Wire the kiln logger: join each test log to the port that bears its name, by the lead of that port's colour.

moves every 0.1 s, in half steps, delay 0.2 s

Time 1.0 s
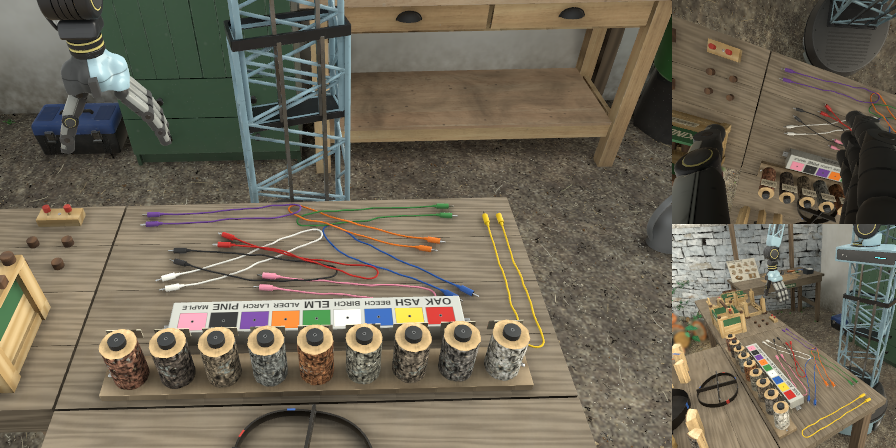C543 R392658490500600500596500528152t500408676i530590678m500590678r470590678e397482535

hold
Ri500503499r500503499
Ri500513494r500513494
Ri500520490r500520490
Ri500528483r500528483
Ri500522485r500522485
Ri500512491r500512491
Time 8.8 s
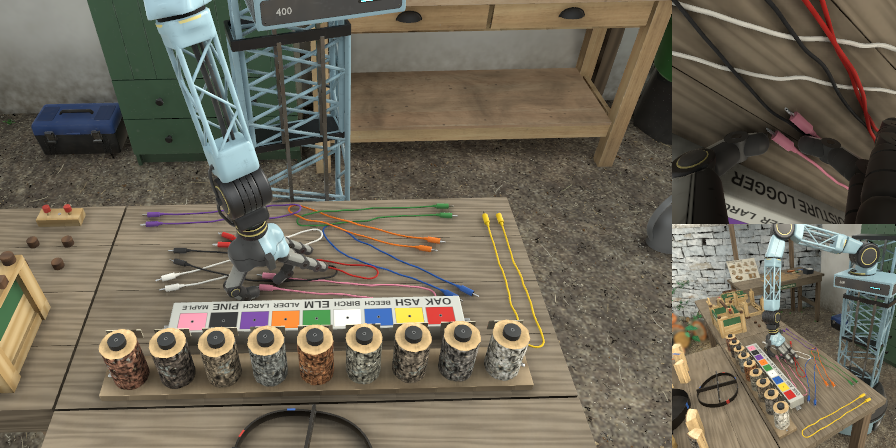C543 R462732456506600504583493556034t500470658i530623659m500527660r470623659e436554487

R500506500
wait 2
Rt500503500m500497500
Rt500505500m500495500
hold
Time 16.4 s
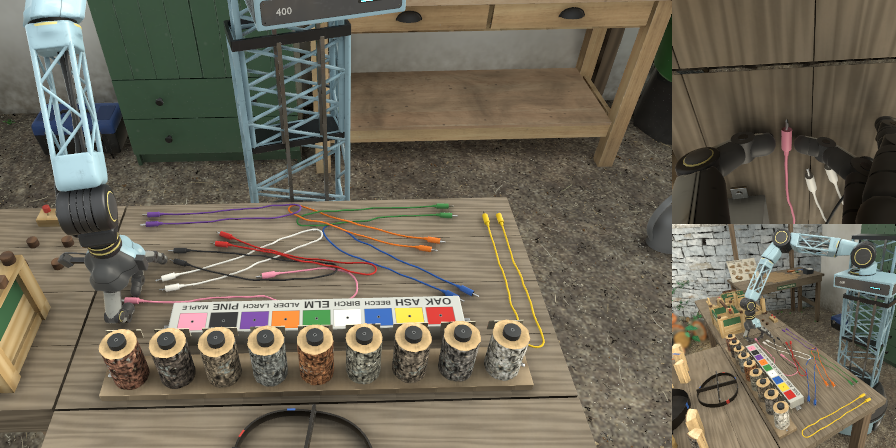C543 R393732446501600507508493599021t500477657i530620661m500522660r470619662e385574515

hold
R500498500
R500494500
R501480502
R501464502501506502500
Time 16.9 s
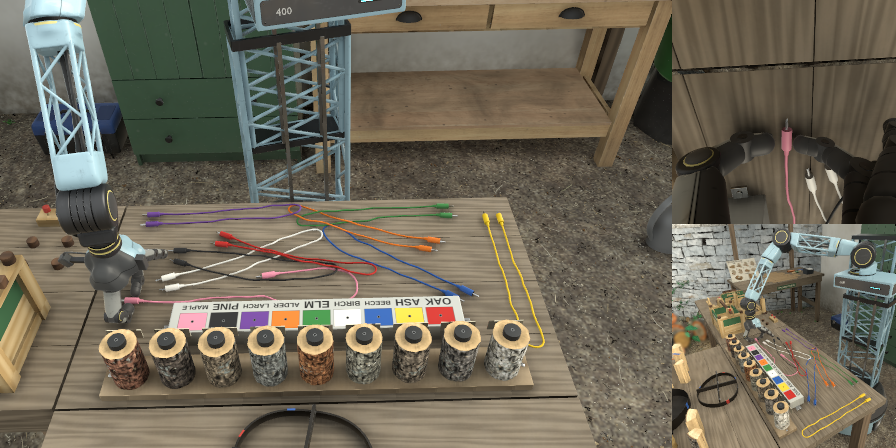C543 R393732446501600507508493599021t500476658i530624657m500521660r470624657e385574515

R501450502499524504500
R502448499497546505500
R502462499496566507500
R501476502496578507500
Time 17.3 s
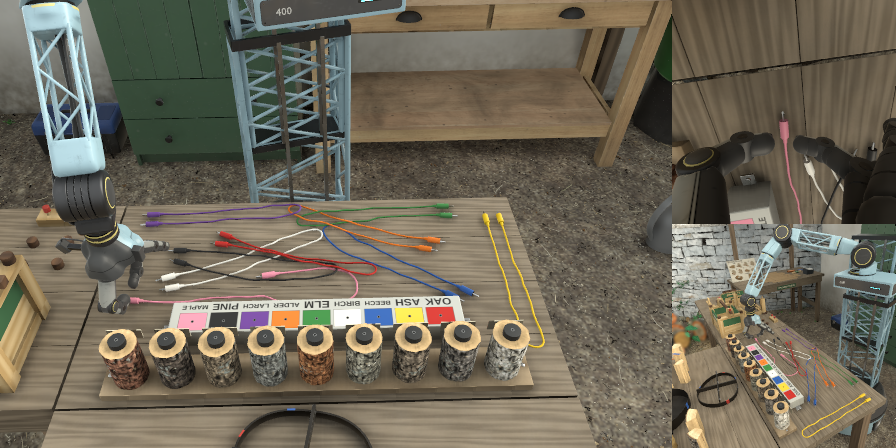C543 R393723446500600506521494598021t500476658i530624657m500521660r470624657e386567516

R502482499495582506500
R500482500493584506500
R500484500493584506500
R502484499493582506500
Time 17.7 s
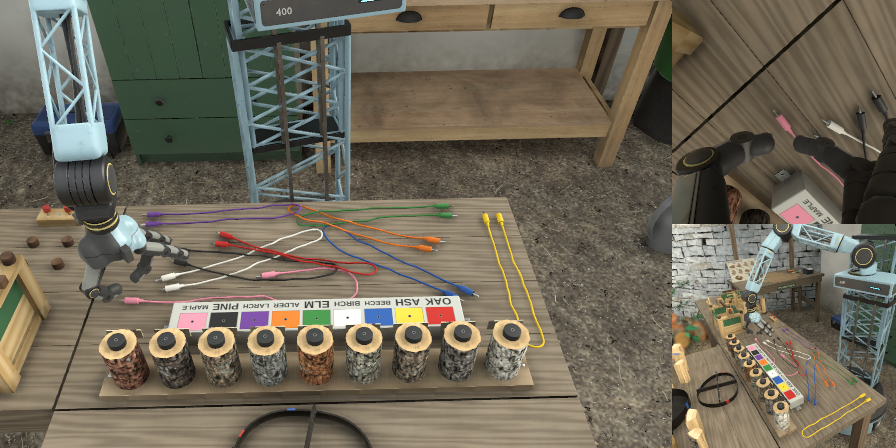C543 R393718446498600503571500570021t500476658i530624657m500521660r470624657e393556513

R501484502493582504500
R500482500491582505500
R500484500491582505500
R502484499490582503500
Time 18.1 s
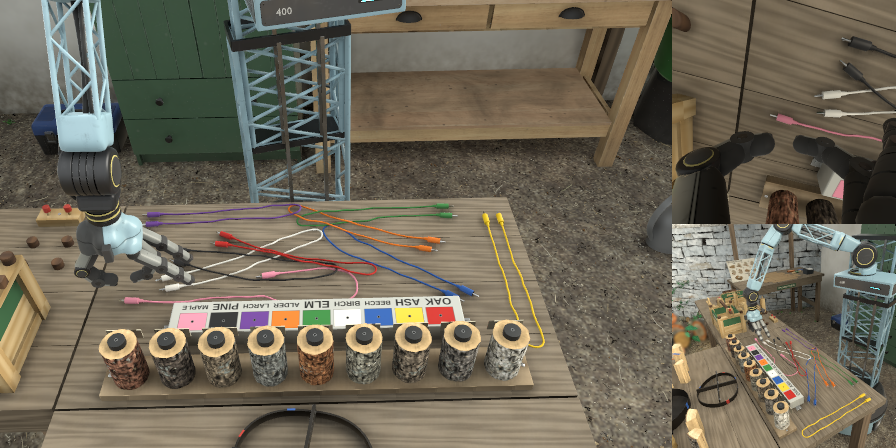C543 R393715446494600500599506514021t500476658i530624657m500521660r470624657e404548508

R499490498490582501500
R498498499490582501500
R498508499488582501500
R499512498488582501500
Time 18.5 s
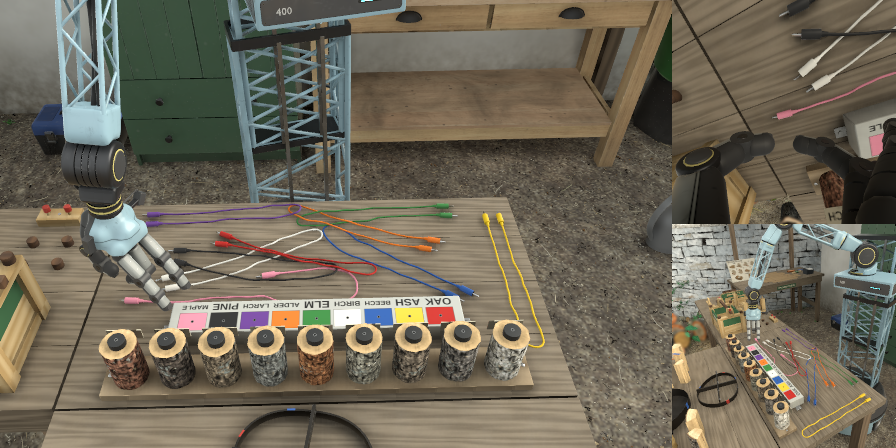C543 R393712446492600496588506453021t500476658i530624657m500521660r470624657e415542503

R499514498487582500500
R499516498485580498500
R500518500485574498500
R500518500489564499500
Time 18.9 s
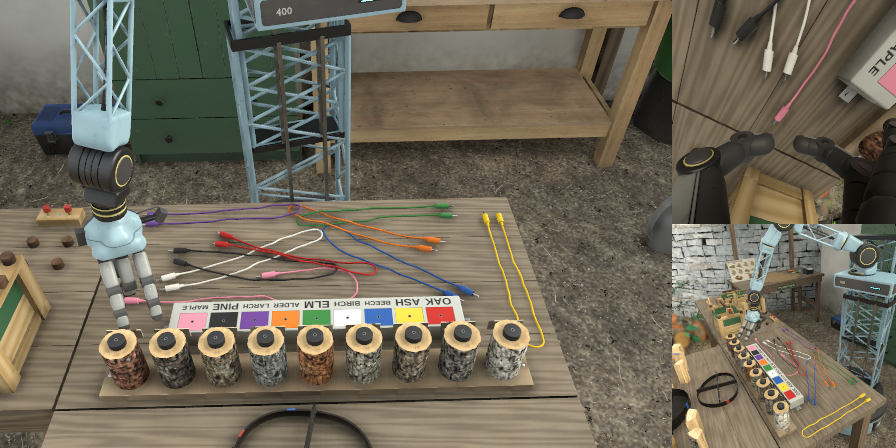C543 R392715445488599493544499410021t500476658i530624657m500521660r470624657e425543497

R502520499494544500500
R502520499496522499500
R500512500498508501500
R498504501
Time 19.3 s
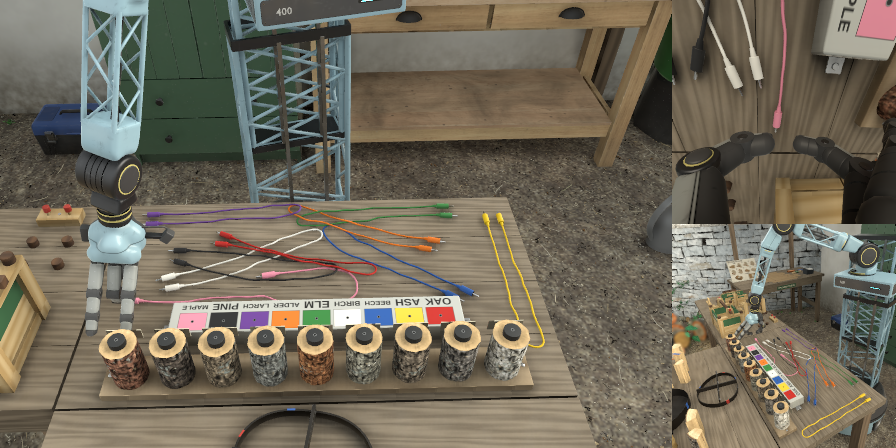C543 R393719445486599492504492400021t500476658i530624657m500521660r470624657e431546493

hold
hold
R501508504500502500500
R504518507500504500500
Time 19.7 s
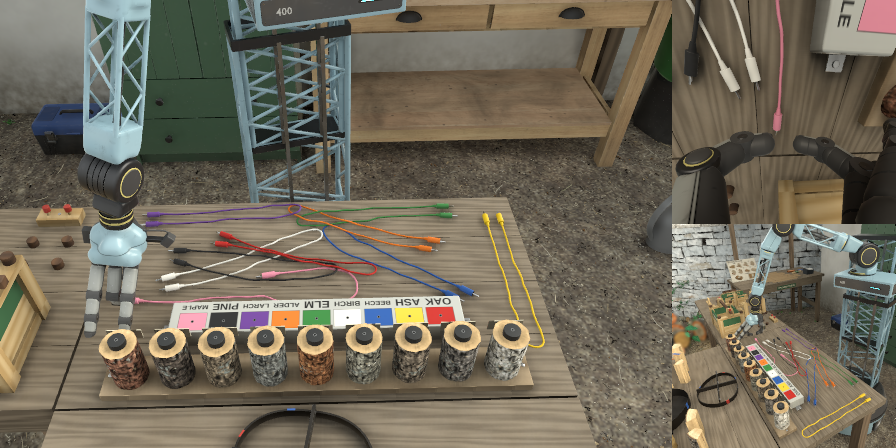C543 R392720445486599491502492400021t500476658i530624657m500521660r470624657e431547492

R506532507502508499500
R506540505502510499500
R503540503
R501534504500502500500
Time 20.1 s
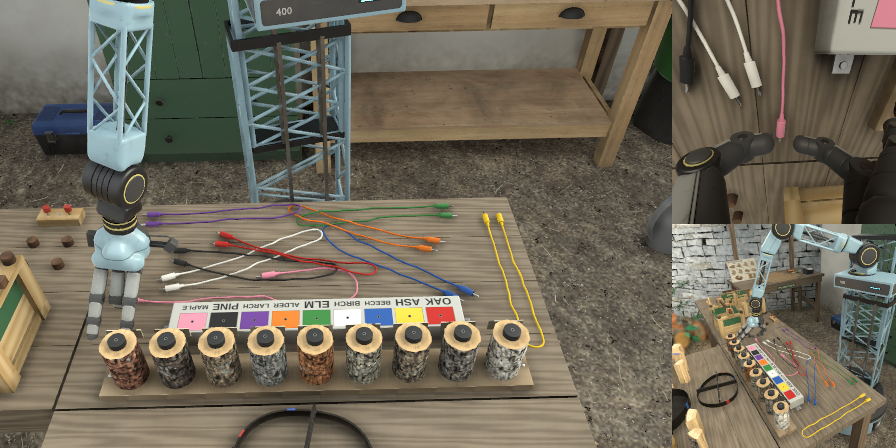C543 R393725446486599493498492400021t500476658i530624657m500521660r470624657e432550490

R501524502
R500516500
hold
hold
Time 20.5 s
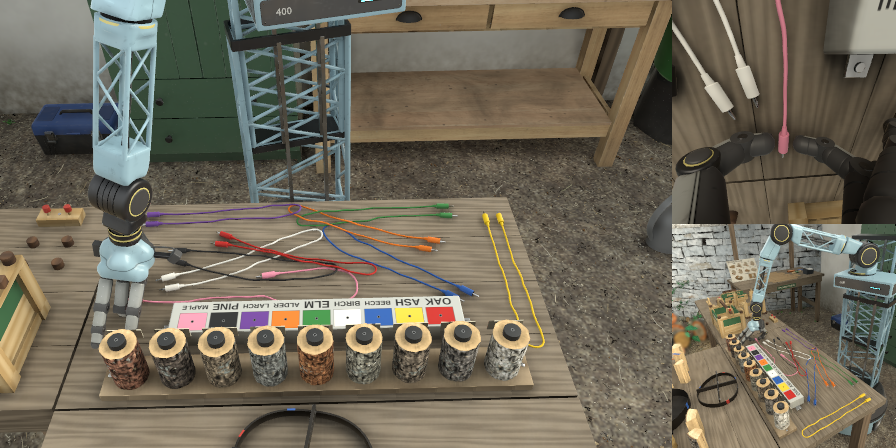C543 R393732447486599493496493400021t500477658i530624657m500521660r470624657e432557488

Rt500501501m500498500
Rt500504501m500495500
Rm500495500
Rt500504500m500495499
Rt500503500m500495500
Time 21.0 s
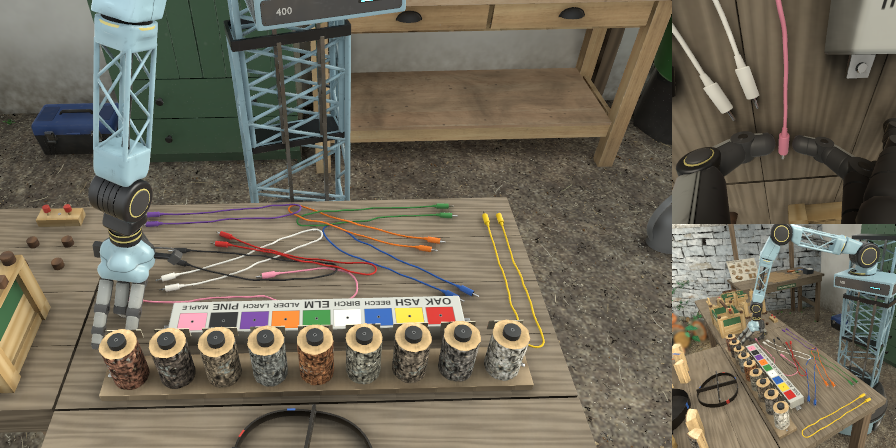C543 R393732447486599493496493400018t500478658i530624657m500519660r470624657e432557488

Rt500503500m500495500
Rt500503500m500495500
Rt500499500m500499499
Rt500506497i500497502m500488493r500497503
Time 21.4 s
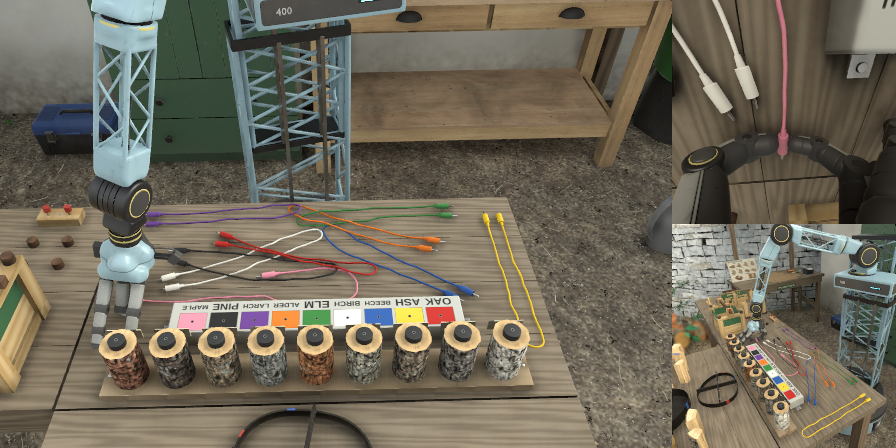C543 R393732447486599493496493400009t500482657i530624657m500514660r470624657e432558488

Rt500513492i500494505m500477484r500493506
Rt500519488i500492506m500470478
Ri500492506r500492506
Rt500520488i500492506m500470478r500492506
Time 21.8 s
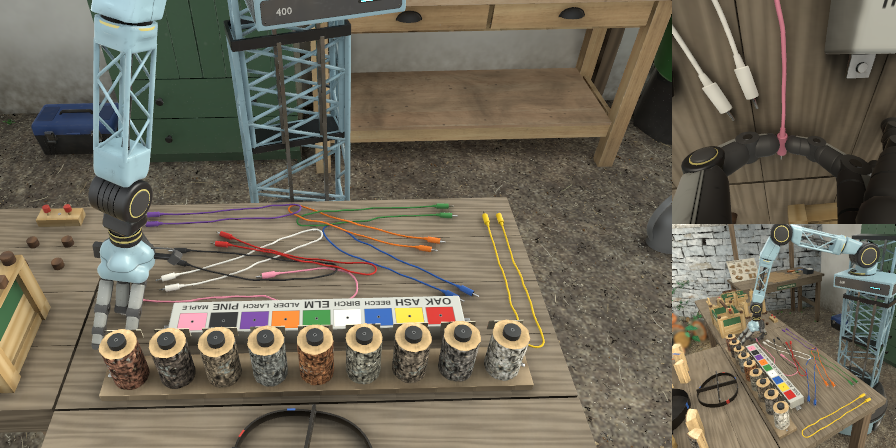C543 R393732447486599493496493400005t500483657i530621659m500511659r470622660e432558488

Ri500492505r500492506
Ri500492505r500492505
Ri500492505r500492505
Ri500492505r500492505
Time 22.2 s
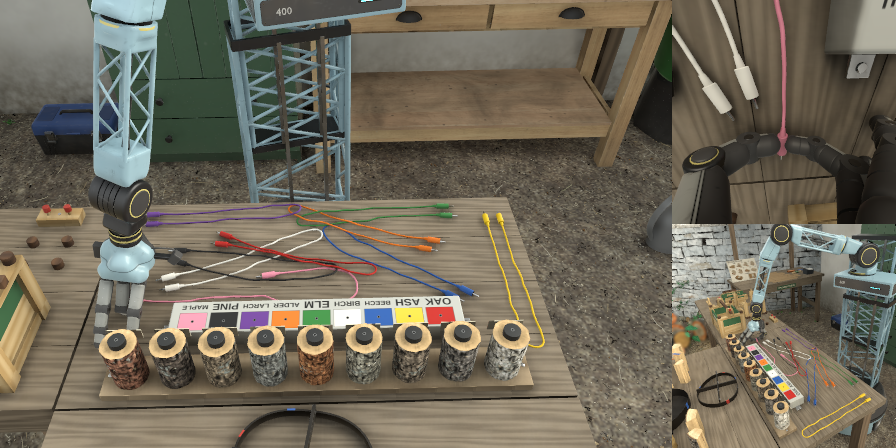C543 R393732447486599493496492400004t500484657i530612666m500511659r470612667e432558488

R500498500i500492505r500492505
R501484502
R502466501500504500500i500492505r500497501
R512444497487522506500i500492504
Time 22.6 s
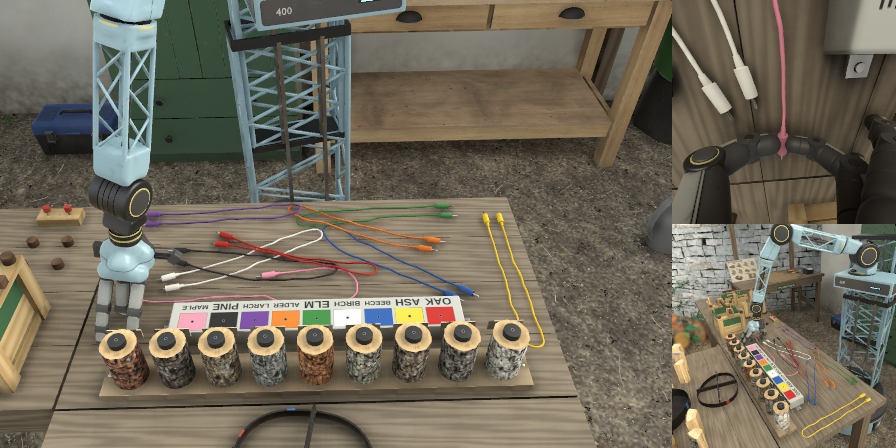C543 R393732447486599493496492400004t500484657i530609668m500511660r470604672e431557488

R522432496475544514500i500492504r500499500
R533440492463558515500r500497501
R539456491454566513500
R535468492447568511500r500496502
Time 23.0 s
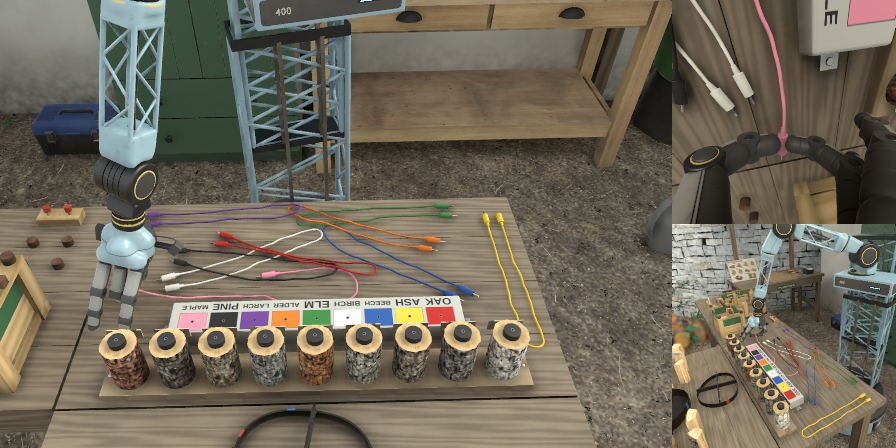C543 R395721446480597486480482404004t500484657i530598674m500511660r470599674e440547489

R537472491442566508500
R541476490439564505500
R542480488435560500500
R542482488432556497500e490532488
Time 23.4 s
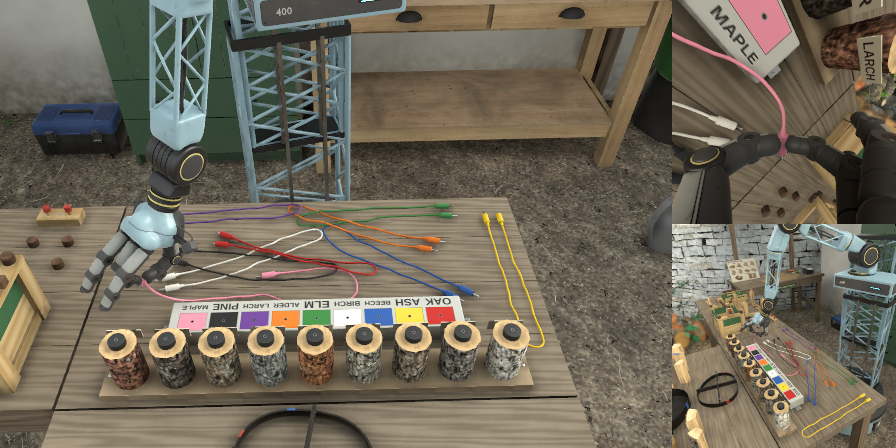C543 R402714444463587468446452431004t500484657i530595676m500511660r470596676e454542487

R542484488429550494500e487548483
R546486487424546491500e488560479
R546486485421542488500
R546488485421536486500
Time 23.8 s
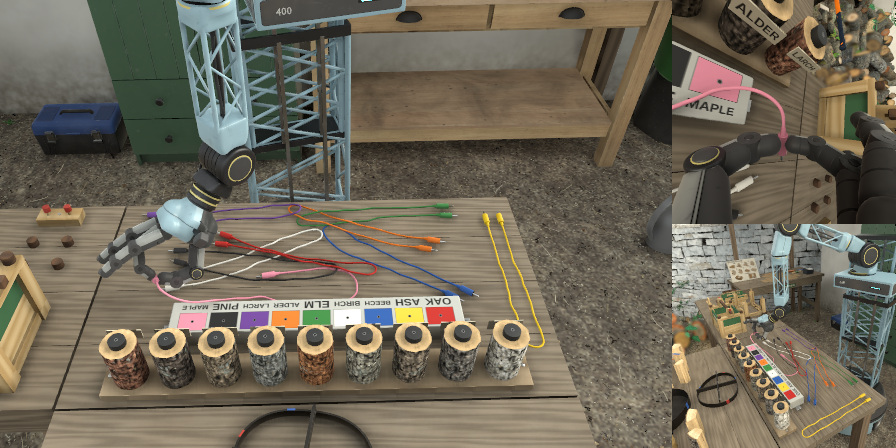C543 R412708441444565449425433497004t500484657i530595676m500511660r470595677e453547485

R545490483418530484500
R546490480415524481500
R547494476417518480500
R546508464433512484500
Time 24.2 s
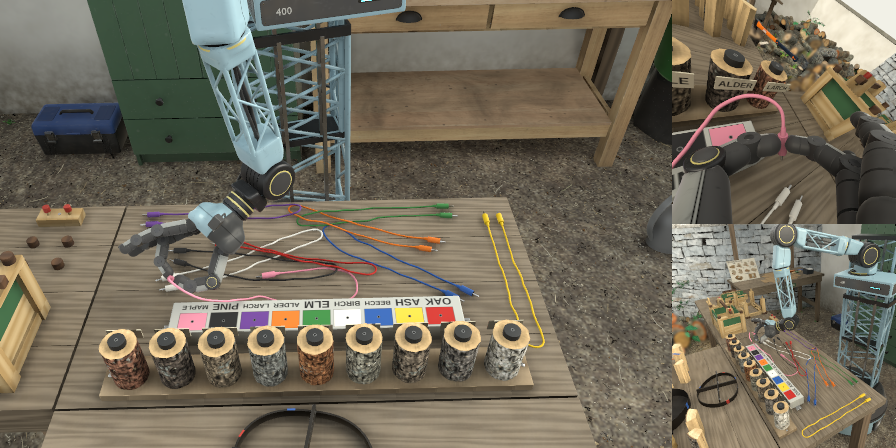C543 R420705437434542438425452546004t500484657i530595676m500511660r470594677e451563480

R539522453451506489500
R517530460471502494500t500520487m500468476
R497530474
R490518488
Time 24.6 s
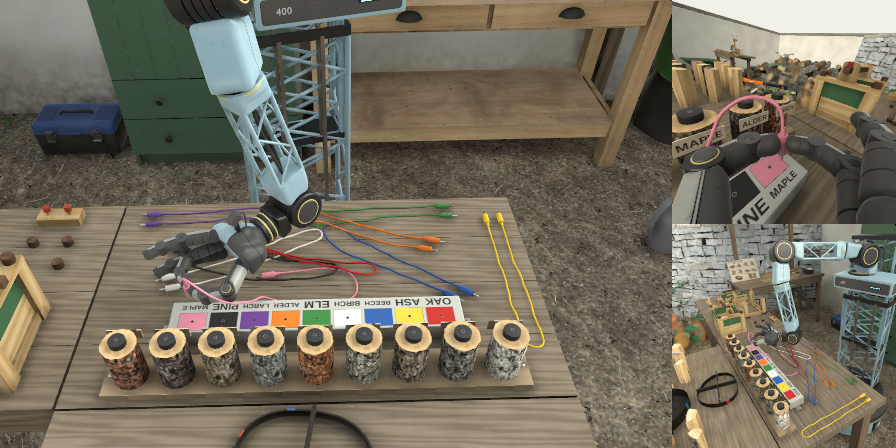C543 R429704431429517431430493571004t500484657i530595676m500511660r470594677e451582477

hold
hold
hold
R498500501
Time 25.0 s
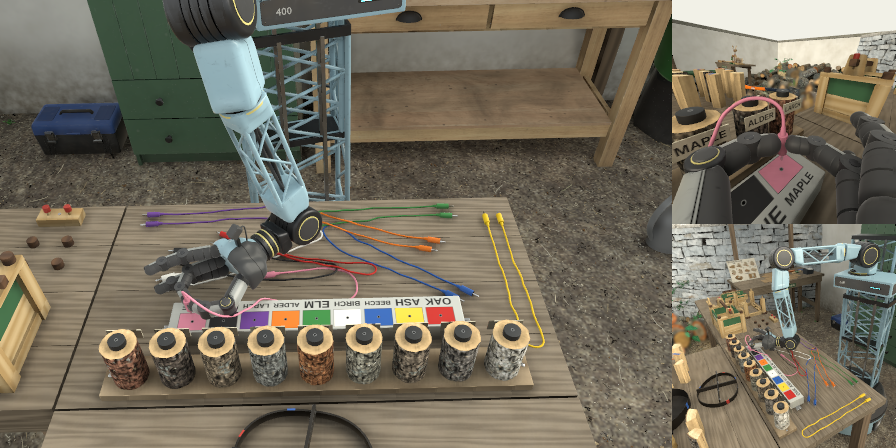C543 R429709426429512430430501571004t500484657i530595676m500511660r470594677e452588477

R501504502499500502500
R502510501497500503500
R502512501497500503500
R500512500497500505500
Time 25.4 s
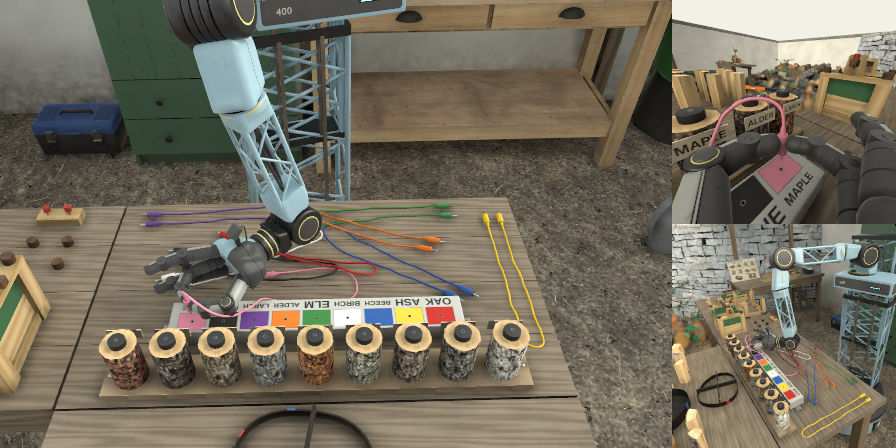C543 R429709426429512430430501571004t500484657i530595676m500511660r470594677e452588476

R501512502497500505500
R501512502
R500510500
R498510499
